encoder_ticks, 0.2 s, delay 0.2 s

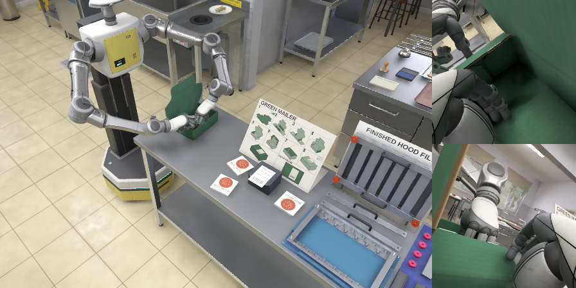R joints 63 49 -90 90 24 17 58, 666 -20 74, 7 60 -80, 41 71 57, 30, tips 14 19 123, 16 82 124, 7 47 80, -11 43 71. L joints 68 45 -85 68 -51 53 107, 636 99 18, -7 -1 -100, -1 100 -1, 46, tips 13 -18 134, 25 -76 134, 6 -85 135, -11 -82 131. Torso joints 746. Base. Camera 1723 -946 1245, -50 54 -68, 73 68 -1
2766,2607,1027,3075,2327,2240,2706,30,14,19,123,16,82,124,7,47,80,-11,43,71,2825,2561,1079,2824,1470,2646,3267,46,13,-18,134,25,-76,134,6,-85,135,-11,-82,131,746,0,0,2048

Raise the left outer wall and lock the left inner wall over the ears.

2955,2554,794,2963,2236,2402,2826,22,15,25,122,17,77,123,7,47,77,-11,44,68,2807,2551,1079,2808,1475,2648,3247,23,15,-33,132,24,-74,135,7,-77,135,-11,-82,131,745,0,0,2048
